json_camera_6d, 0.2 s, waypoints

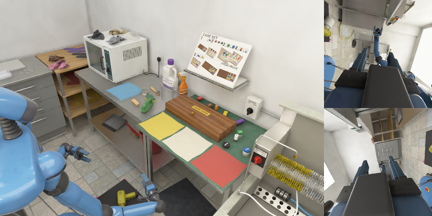R -120 468 1533, -46 -49 74, 0 83 55, 60. L -541 358 1698, 90 24 -37, 0 -83 -55, 60. Base. Camera 1949, 0 -83 -56
{"right": {"position": [-0.120, 0.468, 1.533], "rotation": [0.886, -0.256, 0.385, 0.000, 0.832, 0.554], "gripper": 0.060}, "left": {"position": [-0.541, 0.358, 1.698], "rotation": [0.442, -0.499, 0.745, -0.004, -0.832, -0.555], "gripper": 0.060}, "base": [0.000, 0.000, 0.000]}

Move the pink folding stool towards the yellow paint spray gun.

{"right": {"position": [-0.120, 0.476, 1.539], "rotation": [0.886, -0.256, 0.385, 0.000, 0.832, 0.554], "gripper": 0.060}, "left": {"position": [-0.541, 0.367, 1.704], "rotation": [0.442, -0.499, 0.746, -0.003, -0.832, -0.555], "gripper": 0.060}, "base": [0.000, 0.000, 0.000]}
